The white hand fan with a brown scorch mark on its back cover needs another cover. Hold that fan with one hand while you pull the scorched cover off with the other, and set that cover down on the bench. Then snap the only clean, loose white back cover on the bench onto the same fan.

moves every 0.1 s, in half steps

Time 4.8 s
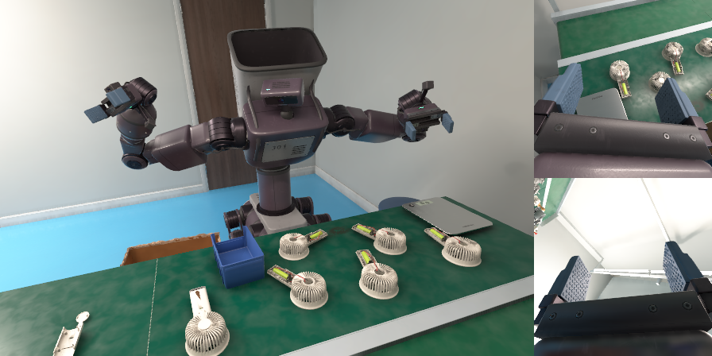C521 R389525452471515406585459467094e365581542 L623561471495536407402518512094e663585581

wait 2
R500500497
R499498493498500501500
R497498487497498502500
R496498482494498502500
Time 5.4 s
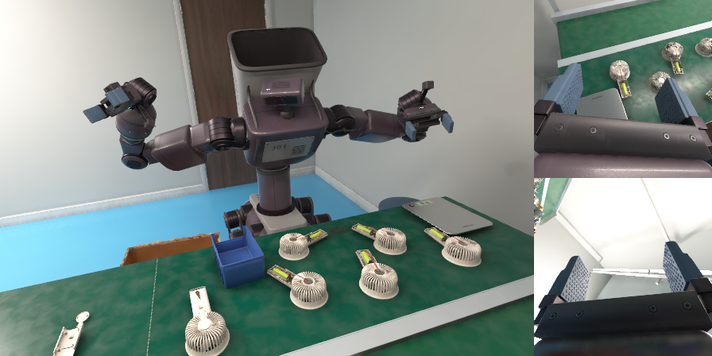C521 R389525451471514405586460468094e365581541 L623561471495536407402518512094e663585581

R497498480492496503500e502512486
R497496474492496503500e500512480
R497494470491496505500e499512476
R497494464489496506500e501516472
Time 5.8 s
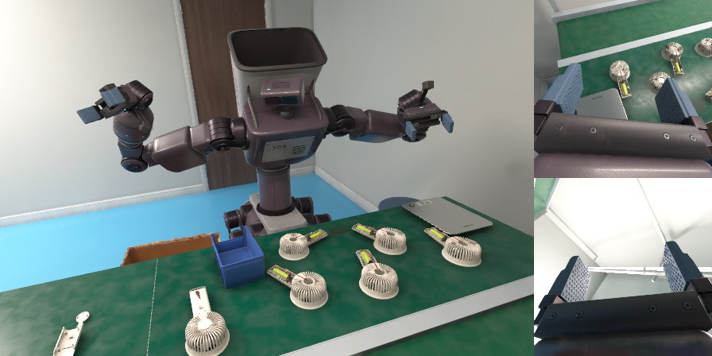C521 R388524445473508404588460472094e365583537 L623561471495536407402518512094e663585581

R499496460489496509500e501516472
R500496454487496510500e501516472
R501494453486494511500e502516468
R503496449486494511500e503520462
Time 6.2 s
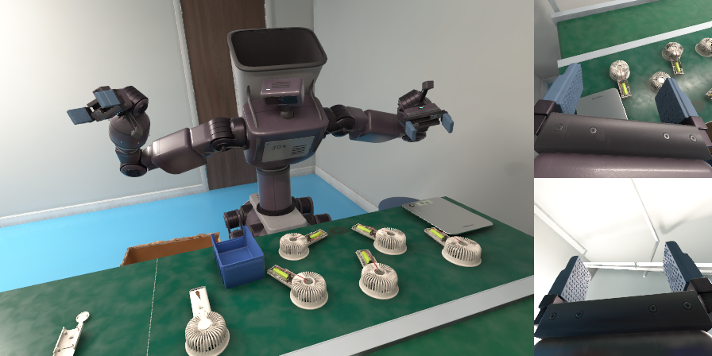C521 R388523436476498403591464479094e365586531 L623561471495536407402518512094e663585581

R507496444486494514500e503518459
R511496443485494517500e505516458
R517496441483494521500e505516458
R523498439483492524500e509514453
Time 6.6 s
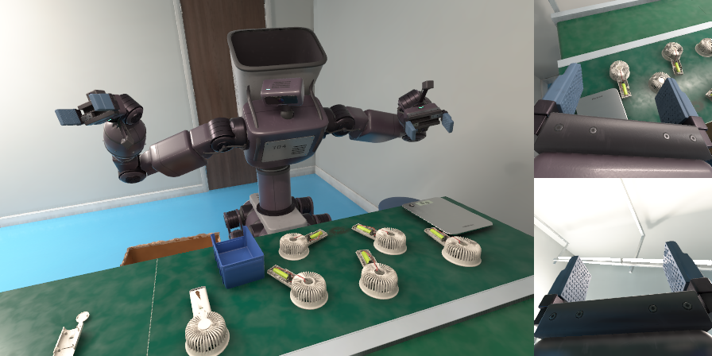C521 R391522424482485403595474486094e366589522 L623561471495536407402518512094e663584581

R529500434484492525500e507514451
R537500433483492526500e511512446
R545502434481492530500e510512449
R553504435480492533500e512510447
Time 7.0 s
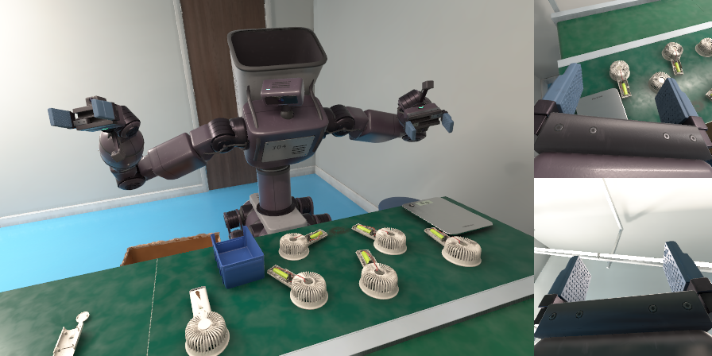C521 R397522412490472404599489493094e368592511 L623561471495536407402518512094e663585581

R562508436481490538500e514508446
R570510437481490540500e514506446
R580514440481488543500e515502445
R590520442480488546500
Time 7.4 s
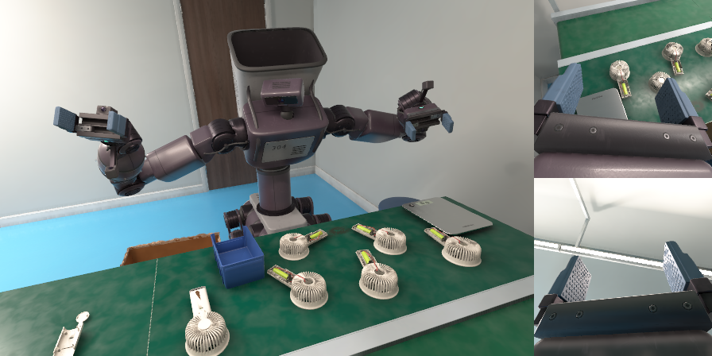C521 R412524397509457410598520501094e371593500 L623561471495536407402518512094e663585581

R596526447481486550500
R603534452481486553500
R608542456480484556500
R613550459480482559500
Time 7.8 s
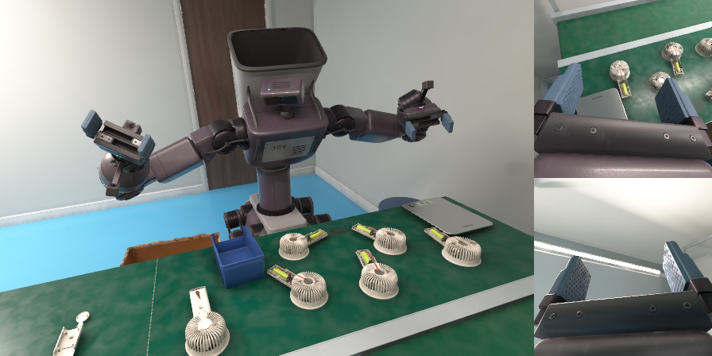C521 R433531387535454419583556504094e374592489 L623561471495536407402518512094e663585581

R612560465480482562500
R610570472481480563500
R608578479483478562500
R609580490484474561500e521482456
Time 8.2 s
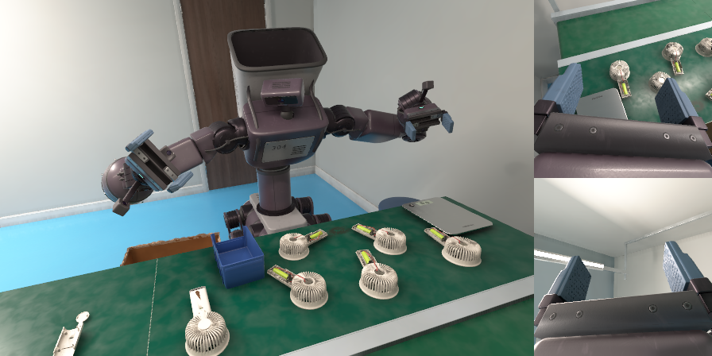C521 R454542381561463430555583504094e378589478 L623561471495536407402518512094e663585581

R609582503485468558500e524484453
R603584511488464555500e524482456
R594590515490464556500e522480457
R580592518490466556500e522478460
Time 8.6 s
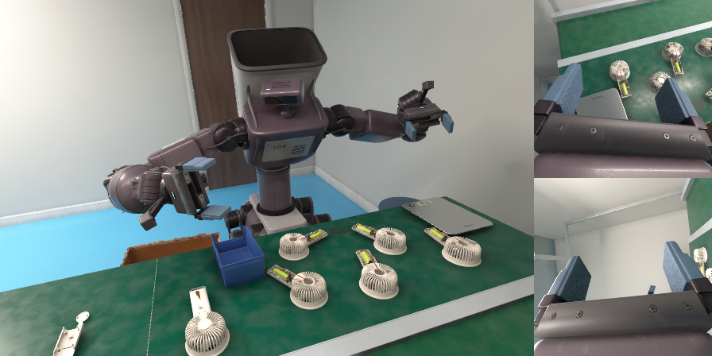C521 R476560381585487449516599502094e383586469 L623561471495536407402518512094e663584581

R566596519492468557500e522476463
R550596519492468557500e521474466
R535596518492470557500e520474467
R520596515495472558500
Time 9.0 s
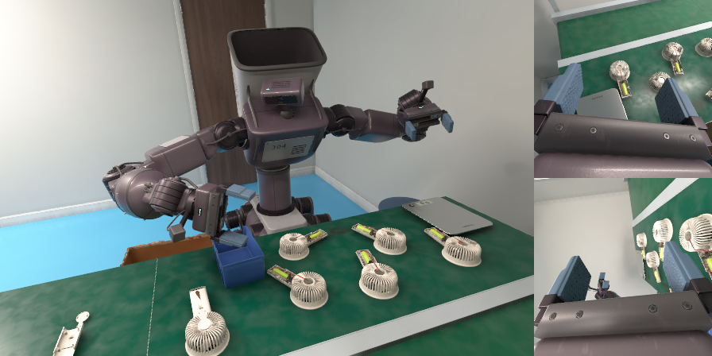C521 R489582386592526472471595493094e388581462 L623561471495536407402518512094e663584581

R504592512496474557500
R490582510496476554500
R481578508496478554500e515472478
R471574502498480552500e514468479
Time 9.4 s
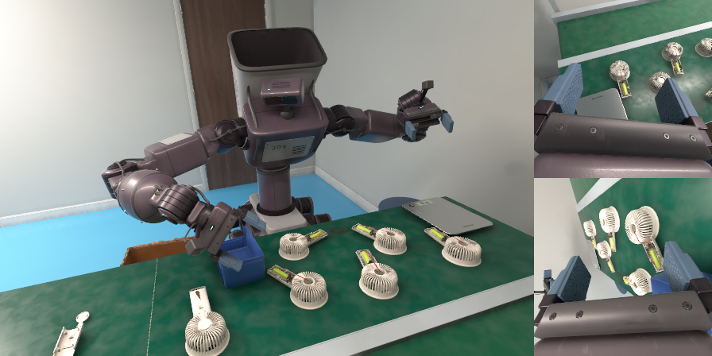C521 R488600388579560487438577483094e391576457 L623561471495536407402518512094e663585581

R463566501500482551500e514470482
R454558500500486551500e512474486
R450550498500488548500e510474487
R448544498502488544500e509478488
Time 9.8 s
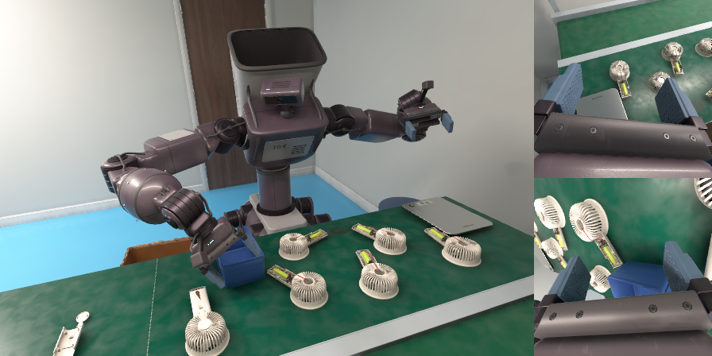C521 R480611388557582493419554475094e394570453 L623561471495536407402518512094e663584581

R445536495502490542500e507480489
R445526495500492538500e507478492
R446520496500494536500e505480493
R449516497500494533500e507482492
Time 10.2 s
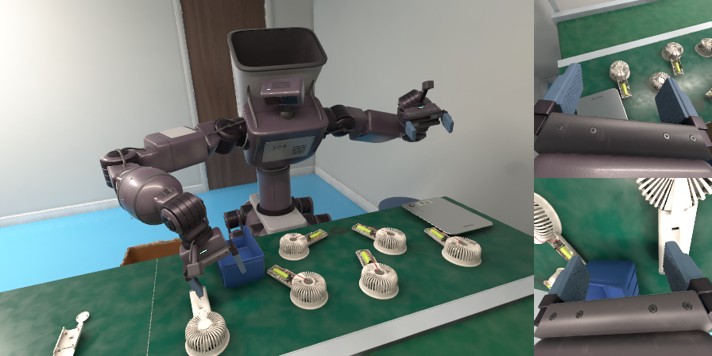C521 R467618387529596497409527469094e395566452 L623561471495536407402518512094e663585581

R453516496503496530500e507486492
R458508495503498526500e506486495
R462504497500498523500e503488498
R468504498500498520500e503490498
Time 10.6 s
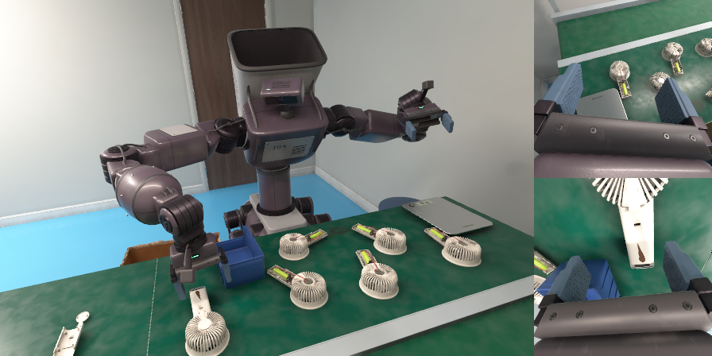C521 R459620386512599499406511468094e396563451 L623561471495536407402518512094e663584581

R473506498502498516500e502494499
R480500498501498512500e502494499
R484498500501500507500
R492500499501500504500
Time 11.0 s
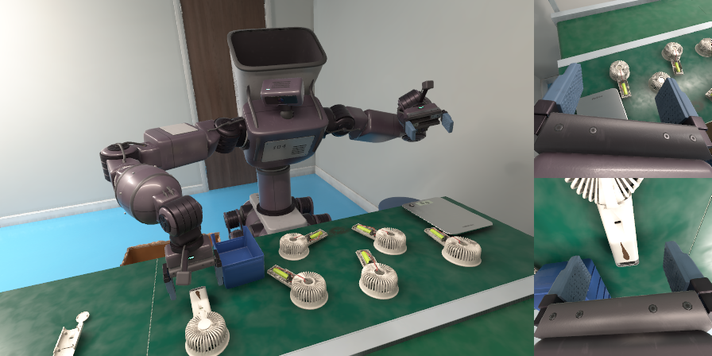C521 R454621386501600500406501467094e396562450 L623561471495536407402518512094e663584581

hold
hold
hold
hold
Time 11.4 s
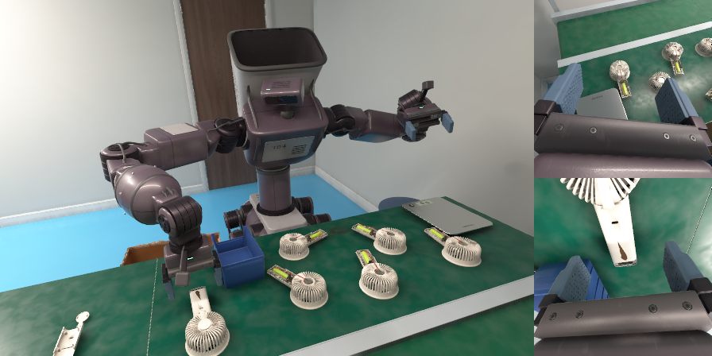C521 R453621386500600500406500467094e396562450 L623561471495536407402518512094e663584581

R504510489500500500460 L494510499506512498500
R511518479500500500460 L489520499513526494500
R515526470500500500460 L482538494523542490500
R515528470 L475550491526554487500
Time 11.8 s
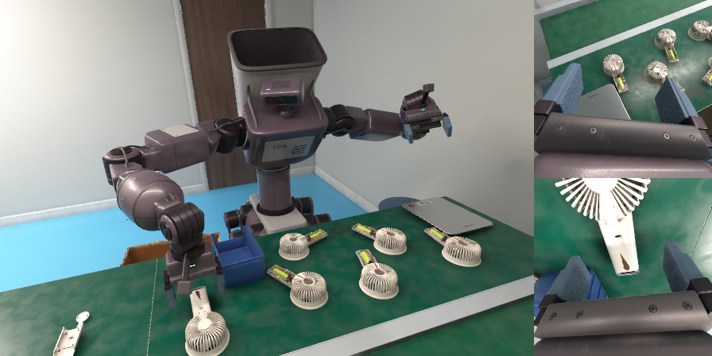C521 R455624382500600500406500466093e399565448 L621565471482544412406519529094e663582582

R512528473 L469562493526564487500
R511530476498502501474 L467572493525568490500
R508530484 L464578493522572493500
R504526492500500500500 L464580493519572495500
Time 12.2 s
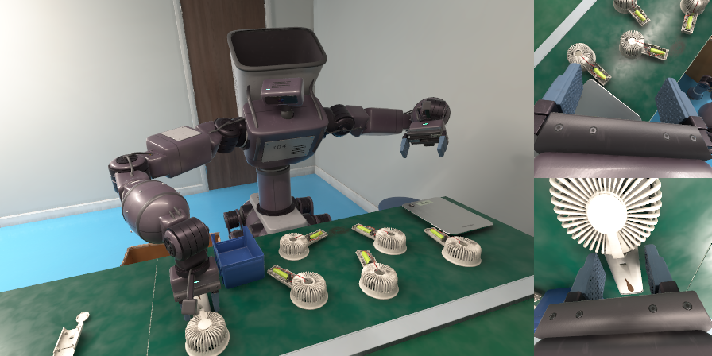C521 R457630378500600500406500467052e404569444 L614580469449561439433516572094e666576576

L468574495514566499500
R499504498 L472566497513558500500e510460439
R500500500500500500460 L475560497510554503500e510464441
R500500500500500500460 L480554498508548504500e506482439
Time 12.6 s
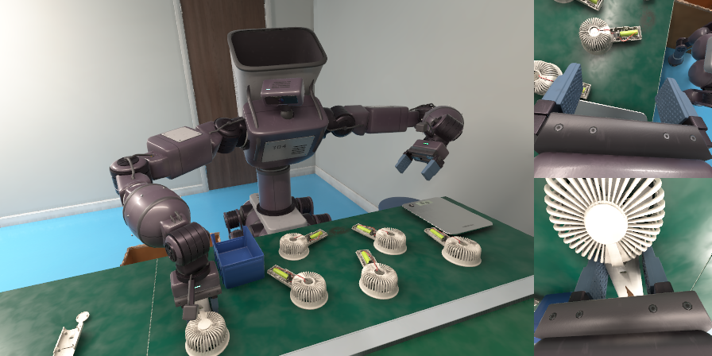C521 R457631377500600500406500467039e404570444 L608594468429564472470508595094e668569563

R500500500500500500461 L483552498508544507500e501522440
L484552500508544507500e496564440
L482562499507548509500e488596433
R500502500 L482572499508552514500e479602428
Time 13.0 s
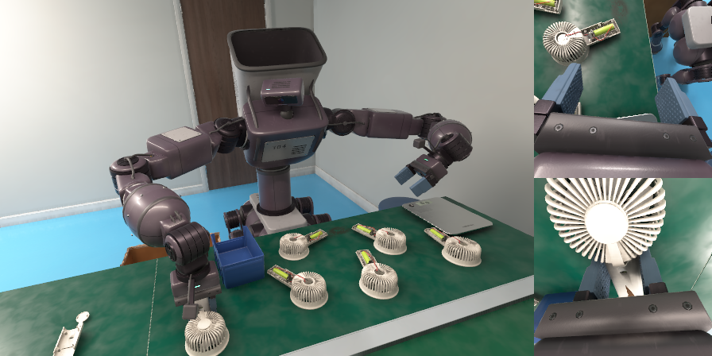C521 R457632377500600500406500467038e404570444 L604605468421561501503502600094e667580550

L484570500506542511500
L490558500502524506500
L496536501501508502500
hold
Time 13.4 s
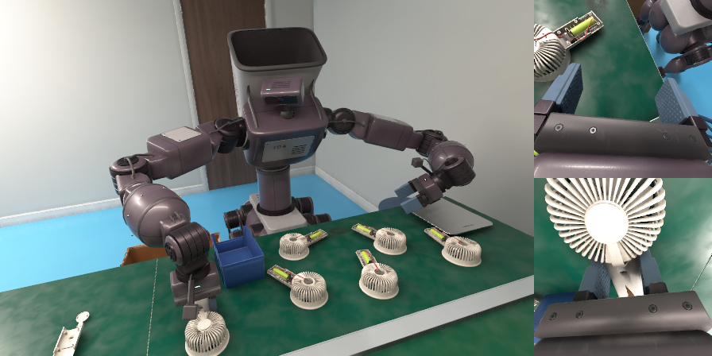C521 R457631377500600500406500467038e404570444 L602616468419556519523500597094e664592543

hold
L500500500500500500500
R500498500
R501472502
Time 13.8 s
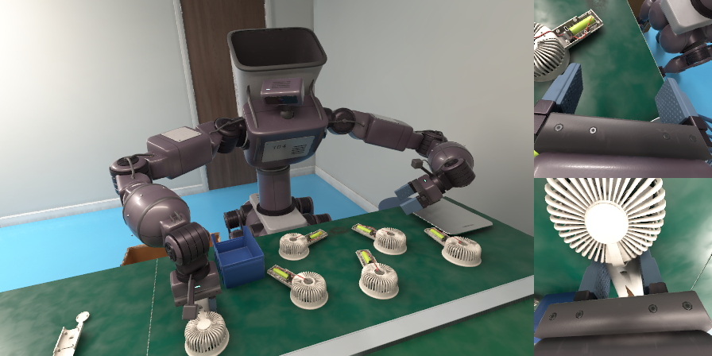C521 R457631377500600500406500467038e404570444 L602617468419556519523500597094e664592542

R507440505
R522404515500494500500
R540392532500484500500
R565398551500476500500
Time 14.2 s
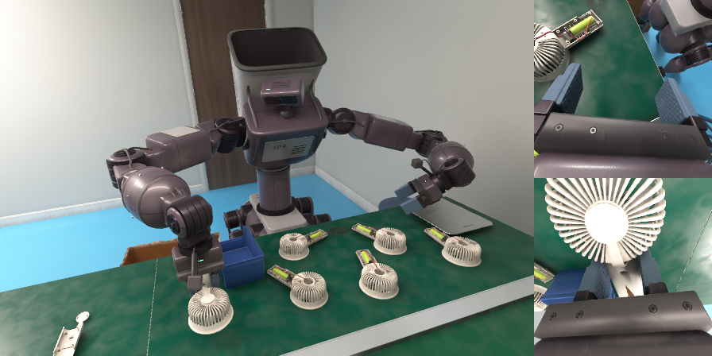C521 R460618379500600500407500464038e403564444 L602617468419556519523500597094e664592542

R584416569500474500500e513470490
R601438581500472500500e524480481
R609456587500472500500
R613470589502474499500
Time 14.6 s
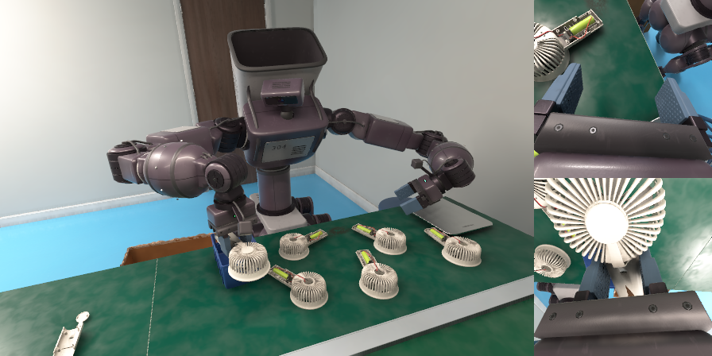C521 R481601396500600499416499445038e407560441 L602617468419556519523500597094e664592542

R614476591502474499500
R616484592502474499500
R617490591500474500500e583510460
R617494591500476500500e593510460
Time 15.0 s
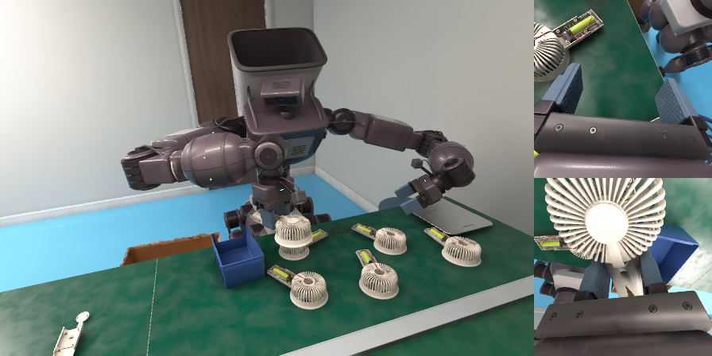C521 R505597414500600500428500431038e421563433 L602617468419556519523500597094e664592542

R617496591500476500500e603512462
R616502592502476499500e612518465
R616504589502476499500e620516472
R614508591502476499500e626514480
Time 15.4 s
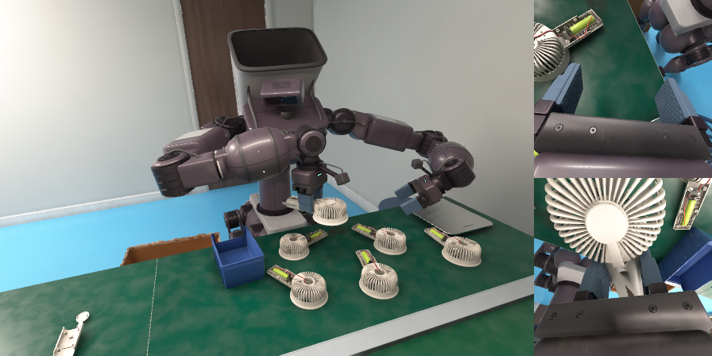C521 R529597433500600500441500419038e444565426 L602617468419556519523500597094e664592542

R614508591500476500500
R614516591500476500500
R616522589502476499500
R613532589502476499500
